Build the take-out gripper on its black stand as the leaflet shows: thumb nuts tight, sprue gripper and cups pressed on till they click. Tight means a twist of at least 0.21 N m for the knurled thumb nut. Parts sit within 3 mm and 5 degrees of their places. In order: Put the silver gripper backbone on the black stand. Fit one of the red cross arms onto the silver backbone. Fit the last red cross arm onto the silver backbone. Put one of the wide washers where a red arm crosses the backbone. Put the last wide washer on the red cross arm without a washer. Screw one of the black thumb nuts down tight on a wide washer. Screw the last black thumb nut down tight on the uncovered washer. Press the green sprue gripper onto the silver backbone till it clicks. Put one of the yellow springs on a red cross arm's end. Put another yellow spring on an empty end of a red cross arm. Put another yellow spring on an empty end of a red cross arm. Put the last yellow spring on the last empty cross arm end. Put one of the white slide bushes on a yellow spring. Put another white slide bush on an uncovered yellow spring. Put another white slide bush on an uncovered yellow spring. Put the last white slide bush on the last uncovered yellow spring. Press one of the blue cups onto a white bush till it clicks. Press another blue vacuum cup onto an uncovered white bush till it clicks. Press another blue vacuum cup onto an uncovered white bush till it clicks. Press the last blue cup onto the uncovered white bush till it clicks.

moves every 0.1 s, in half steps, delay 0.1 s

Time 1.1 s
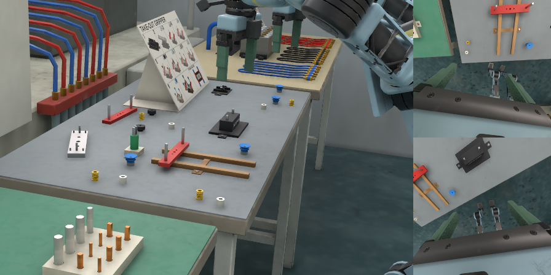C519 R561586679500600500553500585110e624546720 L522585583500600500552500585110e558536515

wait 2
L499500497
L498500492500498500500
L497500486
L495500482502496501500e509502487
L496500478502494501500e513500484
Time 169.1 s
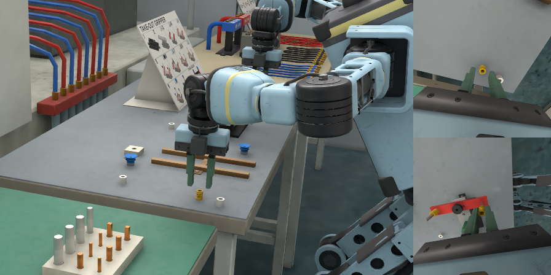C519 R548626709500600500596500473014e584564776 L506645569500600500598500481031e557580512

R500540500 L500506500498482499500
R500544500 L500510500498478499500
R500536500e493512496 L501516498500478500500
R501522498 L501522498500484500500
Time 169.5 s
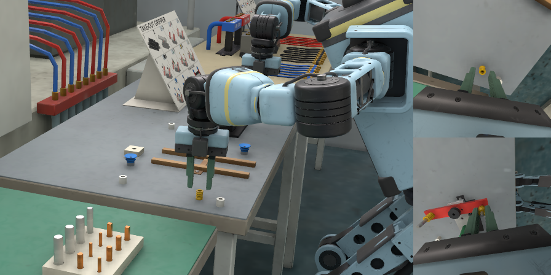C519 R548633709500600500596500473014e583568776 L506646569500600500600500491031e557580512

R500510500 L501526498
L500520500
L500510500
R500502500 L499502502
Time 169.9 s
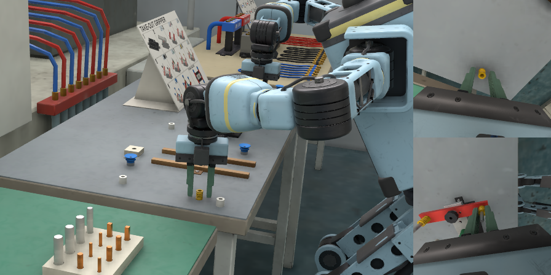C519 R548636709499600500596500473014e583569776 L506651568500600500600500498031e556581512

hold
R500502500501500498513 L500500500500500500479
L500500500
hold
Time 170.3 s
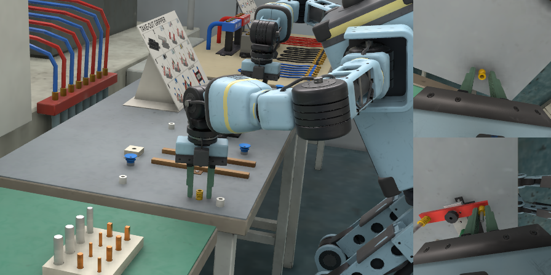C519 R548636709500600500596500473021e583569776 L506651568500600500600500498025e556582512

hold
R500496500 L499496502
R500474500 L501474506502500501494
R501450503500498500505 L505452518
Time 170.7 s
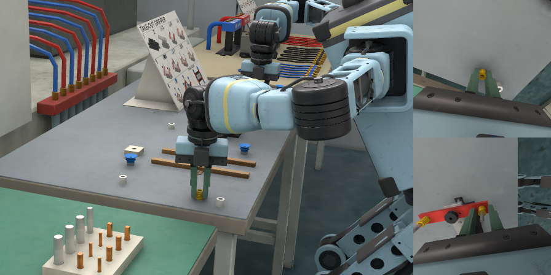C519 R548636709500600500596500473027e582569776 L506651569500600500600500498014e556582512

R506440521 L516450552
R510448543500496500500 L524460583498500499500
R512488568500494500500 L529470601
R516530585500490500500e579524543 L528476605e428494550
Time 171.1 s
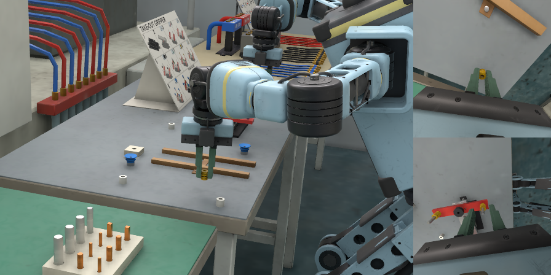C519 R549624713500600500597500474032e588564779 L509641579500600500600500498014e552581515

R520550593498488499500e588530542 L530478607
R520550593500490500500 L531476605
R520550595500490500500 L531478605
R520550593500490500500 L528478605
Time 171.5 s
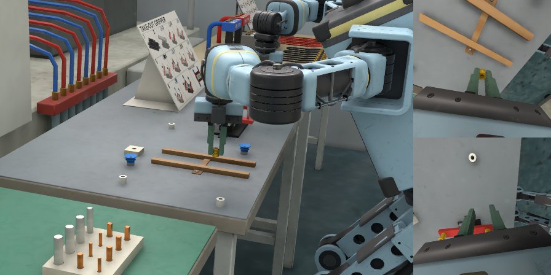C519 R553633732500600500598500482032e606571787 L515636602500600499600500499014e536580528

R519548587502490501500 L528478605e433490593
R516542578502492501500 L528478605e440484601
R512530558 L529478604
R509522540500498500500 L530478607
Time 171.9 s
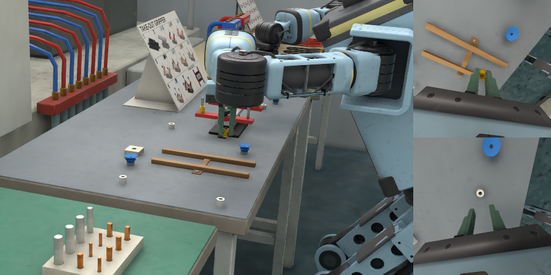C519 R557643751500600500599500489032e622576791 L522631625500600500600500498014e521578548

R504510519 L528476605
L528478605e473482612
L528478605
L528478605
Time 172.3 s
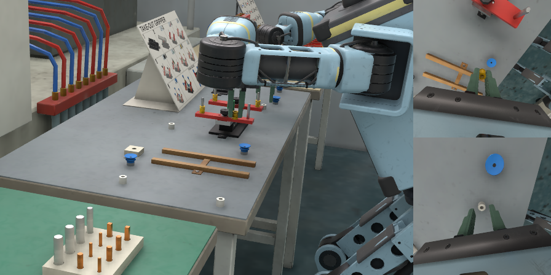C519 R559646756500600500599500490032e626577791 L528626648500600500600500498014e513575573

L528480603
L527484597
L523492580e511488584
L516500559
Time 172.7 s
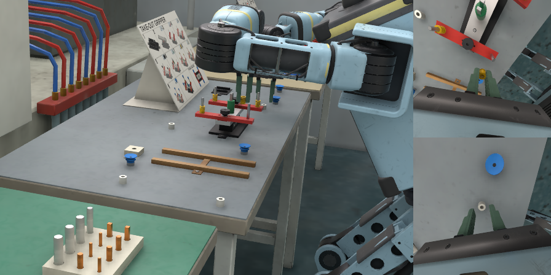C519 R559646756500600500599500490032e626577791 L534622670501600500600499498014e512572596

L508502532
L504502512
L501502503
hold
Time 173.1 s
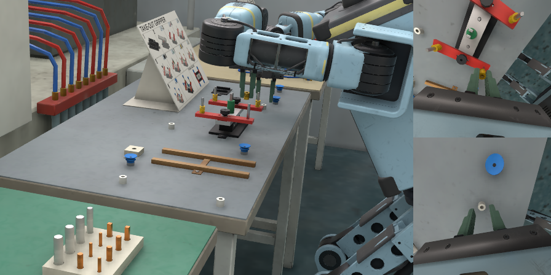C519 R559646756500600500599500490032e626577791 L537622678501600500600499498014e514572605

L500500500499500502500
hold
hold
L504500491
